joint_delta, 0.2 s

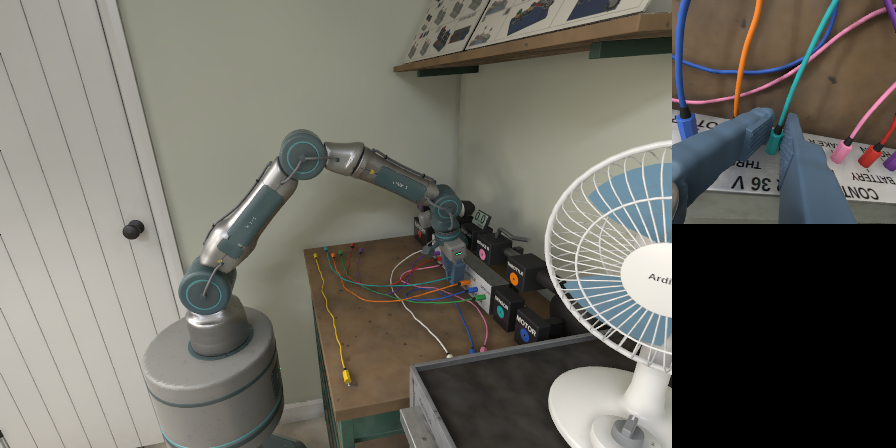R joints 2 36 84 10 49 -8, 696 11 34, 20 13 -97, -1 99 13, 12. Torso joints 59. Base. Camera 268 -860 568, 11 93 -35, 99 -14 -7

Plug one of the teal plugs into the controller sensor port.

R501502497500499498488 B500500500
